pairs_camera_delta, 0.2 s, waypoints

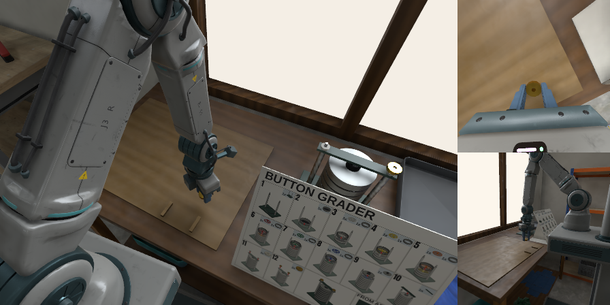R -72 119 780, -2 62 78, 56 65 -51, 30. Base. Camera 753, 2 -62 -78

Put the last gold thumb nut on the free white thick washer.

position x=+55 y=-53 z=-52 rotation rx=+0.1 ry=-16.1 rz=-20.5 grip=-30 | base forward=+0 left=+0 turn_left=+0.0
